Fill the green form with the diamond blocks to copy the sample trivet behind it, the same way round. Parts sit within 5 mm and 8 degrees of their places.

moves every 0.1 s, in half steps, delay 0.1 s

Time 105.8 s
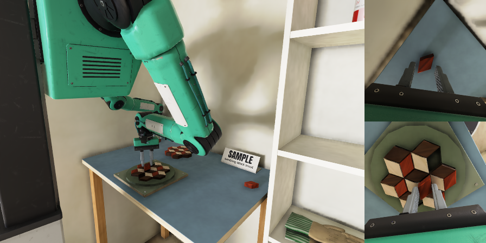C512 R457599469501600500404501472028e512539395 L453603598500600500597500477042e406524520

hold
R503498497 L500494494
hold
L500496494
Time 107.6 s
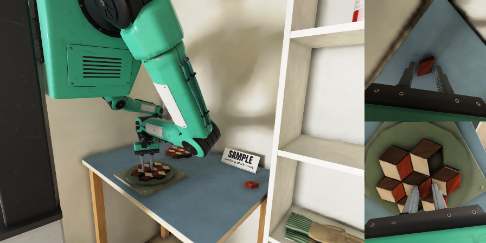C512 R457604469501600500404501472028e511540394 L453607598500600501597500477042e408524520

hold
hold
R500500497500500500514
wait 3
R501486496500504500500
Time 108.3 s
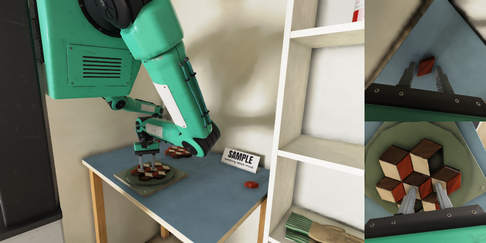C512 R457604469501600500404501472042e511540394 L453607598500600501597500477042e408524520

R504462495500510500500
R520454480500522500500
R545464457500536500500e545502462
R571480435500546500500e567498439
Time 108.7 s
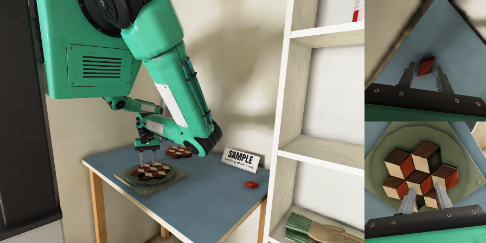C512 R460597467501600500402501483042e516540390 L453607598500600500597500477042e408525520

R587492422500548500500
R591496417500546500500
R590496416500546500500 L498496496
R588486418500548500500
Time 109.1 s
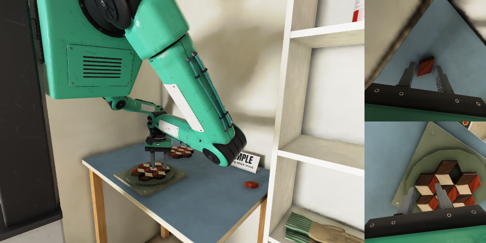C512 R478595451501600500401501516042e529541370 L453607598500600500597500477042e408524520

R591478415498548499500
R585474422498544499500
R574476434498538499500
R549484455500526500500
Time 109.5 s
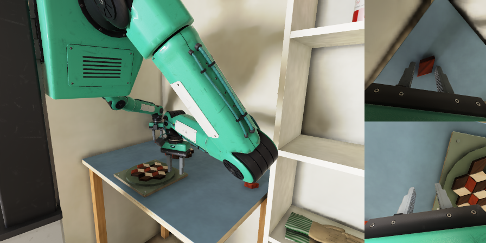C512 R495591434501600500412501548042e537538350 L453607598500600500597500477042e408524520

R522492477500512500500
hold
hold
hold
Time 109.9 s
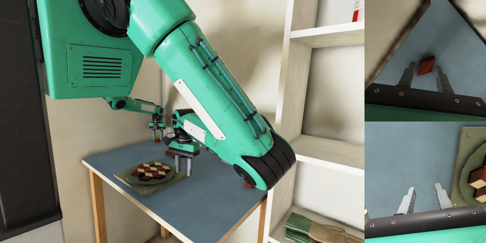C512 R500590430501600500417501555042e538538346 L453607598500600500597500477042e408524520

hold
hold
hold
R500500497
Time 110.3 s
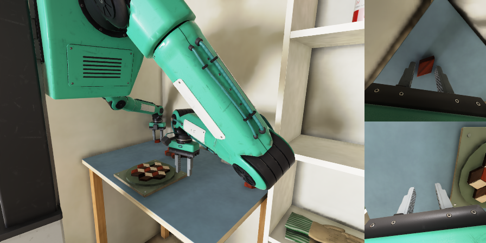C512 R500590430501600500416501555042e538538346 L453607598500600501597500477042e408524520

hold
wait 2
L500496497500500500460
L500496497500500500460
L500496497500500500461
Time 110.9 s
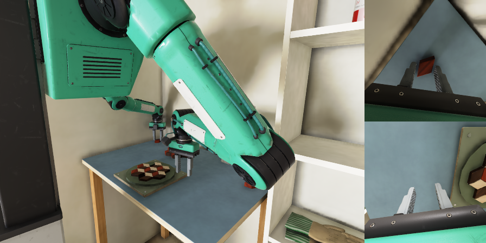C512 R500590430501600500416501555042e538538346 L453607598500600500597500477028e408524520

hold
R508500499500496500500 L500484494
R524502502499486502500 L499462492
R544506506496474502500 L501448472501496498500
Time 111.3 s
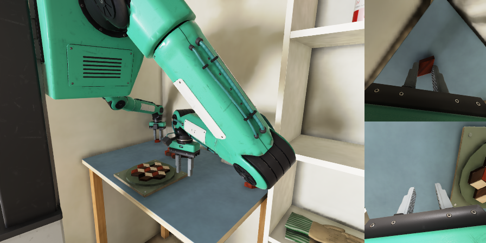C512 R502590431500600499414501551042e539537347 L453604598500600500597500477028e405525520

R563510509496466502500 L503448434501490498500
R572512511493460502500 L506460397500488500500
R576512512493458502500 L508470376499486502500
R575512514493458502500 L509482369497484500500
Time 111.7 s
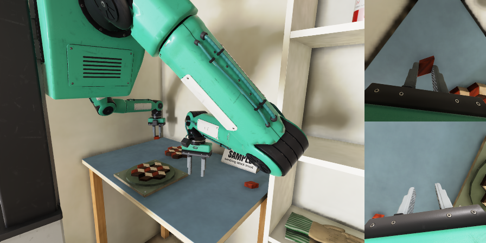C512 R516593433500600494403501526042e547530349 L454595580500600502599500485028e389534511

R575514514494458500500 L511494367497482500500e449538443
R575510514494458500500 L508498367498482499500
R575506514494458500500 L508500367498484499500
R573504513493458499500 L511498367498484499500
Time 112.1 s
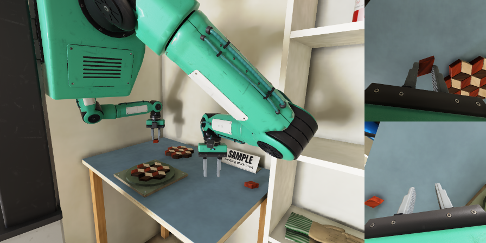C512 R532595437501599489400501496042e552523354 L456594553501600501600499497028e379541499

R575500511493456499500 L511500367499482502500
R576502512494456498500 L509500366499482502500
R575508514494458498500 L509498369498484499500
R572514514494458498500 L509498369498484499500
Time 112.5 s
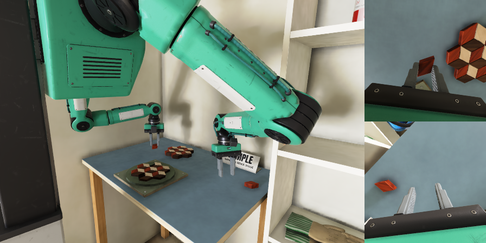C512 R548597439506599485406500465042e556517359 L458594526501600501600499509028e374548484

R574516515494458495500 L509500369499484502500
R575520514494458495500 L508500370499484502500
R573522513495458496500 L510498372500484500500
R569518511497460495500 L509504379500484500500
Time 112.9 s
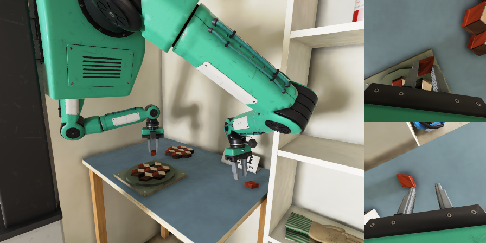C512 R564601442513598483421500439042e558514365 L460594500500600501598499521028e372553468

R558514510497466495500 L507516396500486500500
R540510508498476496500 L503518429500490500500e498506459
R517504504 L500510469
L500502494498500499500
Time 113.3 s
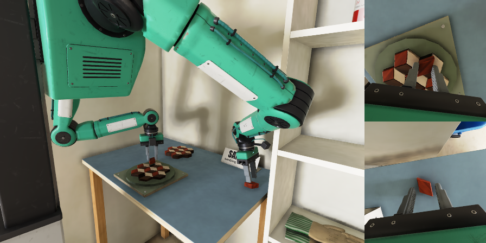C512 R573604444518597484433500426042e558512368 L461597484500600501596499528028e371555458

hold
hold
hold
hold
L498500499
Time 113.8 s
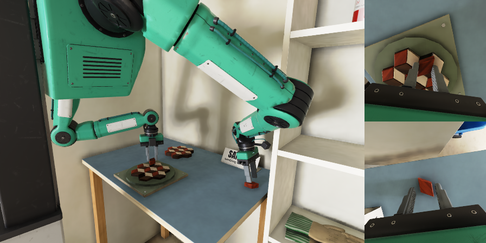C512 R573604444519597484433501426042e558512368 L461597484501600501596499528028e371555458

R496498499 L497502500
hold
hold
hold
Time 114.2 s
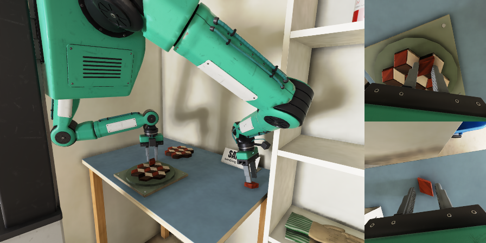C512 R572604444519597484433501426042e558512368 L461598485501600501596499528028e371555458

R498504499500496500500 L498502499
R498510499 L498506499
R498514499 L498510499
R498512499500498500500 L498512499
R498510499 L498516499
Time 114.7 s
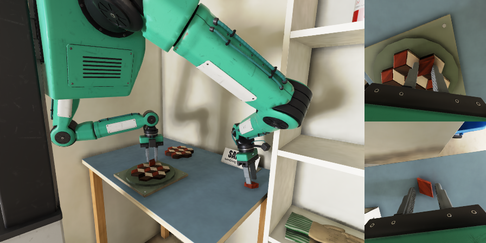C512 R572606444519597484434500425042e557513369 L461600485501600501596499528028e371555458

R498508499 L498518499
L498514499
R498500499
hold
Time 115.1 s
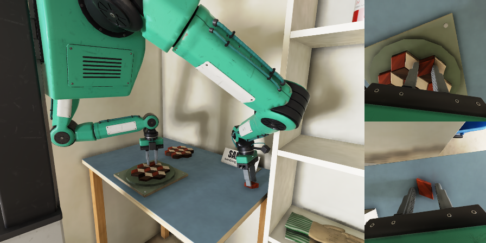C512 R572608444519597484435500424042e557514369 L461603485501600500596499528028e371555457

hold
R498498499
R498498499500500500460 L498500499501500498514
R498498499500500500460
R498498499500500500468
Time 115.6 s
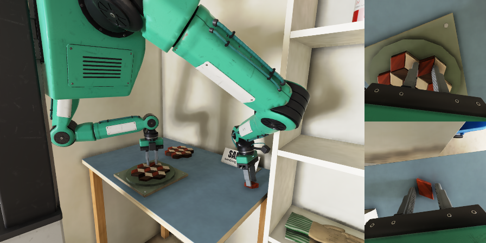C512 R573608444519597484435500424028e557514369 L461603485501600501596499528042e371555457

hold
R498494499 L498494499
R496474499 L497476500
R488454498501496498500 L496456502
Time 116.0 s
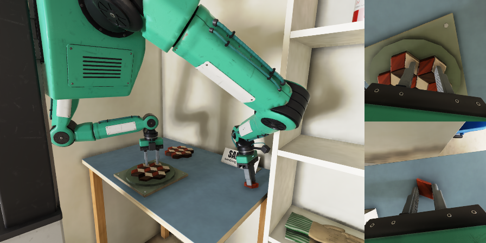C512 R572606444519597484435500424028e557513369 L460601485501600501596499528042e371555457

R457446501501484498500 L486456507
R421454504500472500500 L474470512
R394466507497462500500 L464486517
R384476509497458500500 L461496522
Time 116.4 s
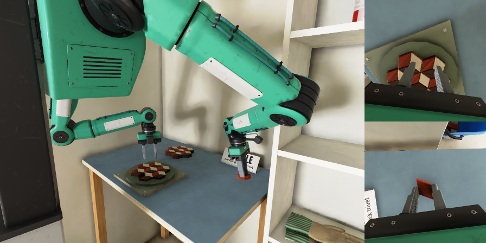C512 R559597445522597488450501414028e560510366 L456595487501600501596498528042e367554459

R380488508500456500500 L461500522
R381496507500456500500e483518520 L461498522
R379500507500456500500 L460498519500500503500
R379500507499458502500 L460498519
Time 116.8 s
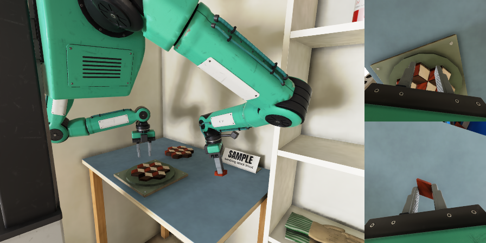C512 R534596447525597495479501402028e557513370 L448595492501600501596499528042e360551460

R379500507499458502500 L459500520
R380500508500456500500 L461498522e467484511
R380498508500456500500 L462496520e468482512
R380498505500456500500 L462492520e468482510
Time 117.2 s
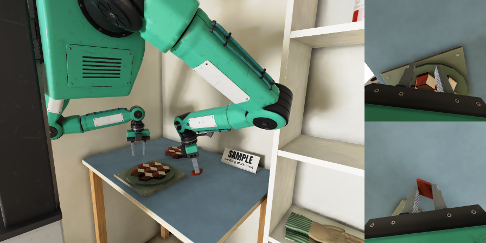C512 R509596450525597503511500401028e551516380 L440595497500600501596499528042e353547462

R380498505500456500500 L462488520
R380500505500456500500 L460486519
R381498507499456502500 L460484519
R381498507499456502500 L462484517
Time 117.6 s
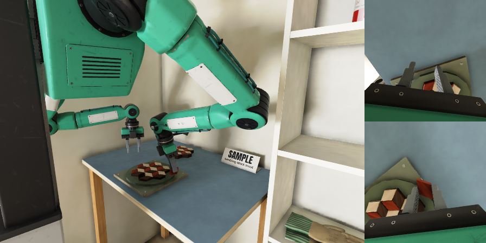C512 R484596452523597510542499409028e542519392 L432592501500600501596499528042e347543463

R380498505500456500500 L463484519
R383500505500458500500e435516555 L463484519
R397510504502464501500 L467486517
R418518504502470501500 L472490511
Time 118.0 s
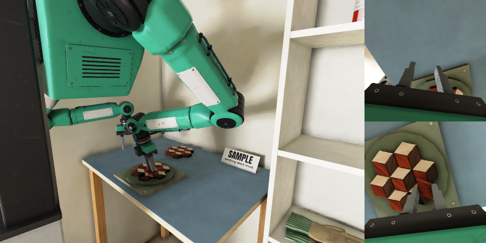C512 R460597454519597516567499425028e529522404 L425589506500600501596499528042e341539463

R455514501500482500500 L485492505
R486504498
R500500497
hold
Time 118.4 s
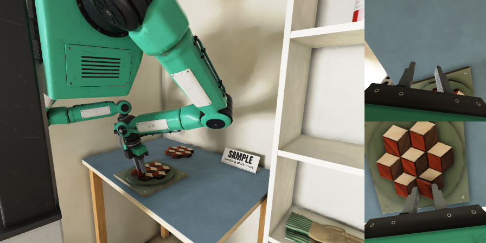C512 R454599454518597517572499431028e525523406 L423588507500600501596499528042e340538464

hold
hold
R500502500502500501500
R500506500500500503500
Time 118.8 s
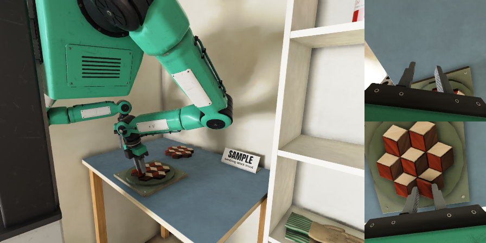C512 R454599455517597517572499431028e525523406 L423589507500600501596499528042e340538464

R501512498
R500512497
R500514497
R500514497
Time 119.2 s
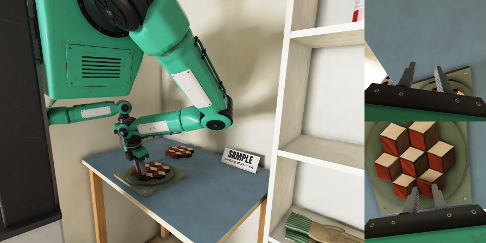C512 R454602455516597517572500431028e525524406 L423589507500600501596500528042e340538464

R500510497
R500504497
hold
hold
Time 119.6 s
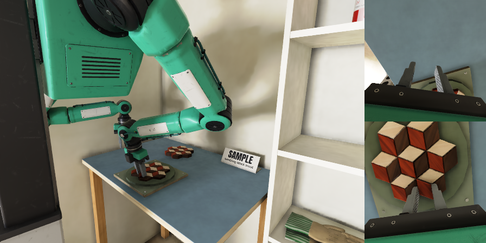C512 R454603455516597517572500431028e525524405 L423589507500600501596500528042e340538464

hold
hold
R500498497500500500514
hold
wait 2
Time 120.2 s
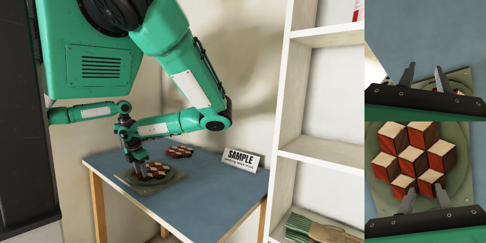C512 R454603455516597517572500431042e525524405 L423589507500600501596499528042e340538464

hold
R500488497
R498476496
R500464494
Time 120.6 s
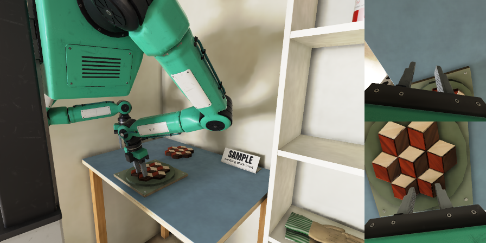C512 R454601455516597517572500431042e525523406 L423589507500600501596499528042e340538464

R502456491
R505448485
R504448483
R503454481e515490497
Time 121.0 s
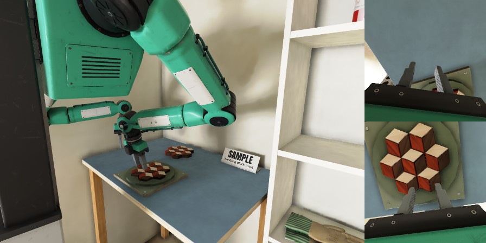C512 R455591452516597517572500431042e529520407 L423589507500600501596499528042e340538464

R503458484
R502470486
R502480491
hold
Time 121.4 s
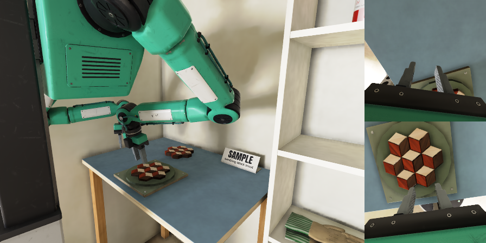C512 R455585450516597517572500431042e531518406 L423589507500600501596499528042e340538464

R501496496
hold
hold
hold
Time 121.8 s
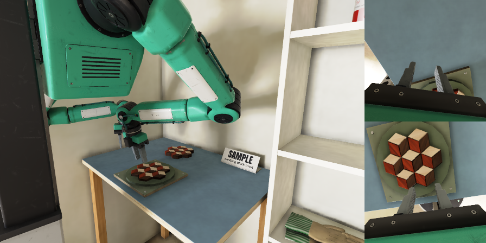C512 R455585450516597517572500431042e531518406 L423589507500600501596500528042e340538464

hold
hold
hold
hold
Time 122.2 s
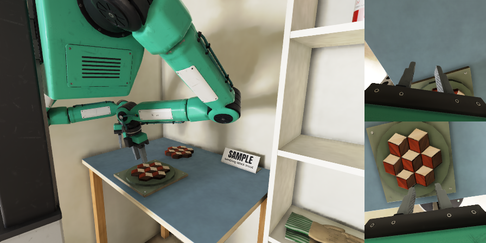C512 R455585450516597517572500431042e531518406 L423589507500600501596500528042e340538464

done
